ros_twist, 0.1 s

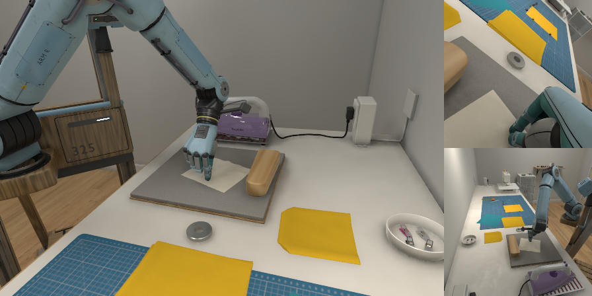R 438 385 33, 0 0 -100, 68 -73 0, 0, tips 12 42 125, 17 52 126, 7 45 65, -10 43 57, -22 41 52. Camera 1050 135 412, -82 40 -42, 46 89 -5

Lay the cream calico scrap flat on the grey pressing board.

twist: {linear: {x: 0.005, y: 0.003, z: 0.084}, angular: {x: 0.00, y: 0.00, z: 0.00}}
gripper: {position: 0.000}
thumb: {thumb_x: 0.000, thumb_y: 0.000, thumb_z: 0.000}
index: {index_x: 0.000, index_y: 0.000, index_z: 0.000}
middle: {middle_x: 0.000, middle_y: 0.000, middle_z: 0.000}
ring: {ring_x: 0.000, ring_y: 0.000, ring_z: 0.000}
little: {little_x: 0.000, little_y: 0.000, little_z: 0.000}
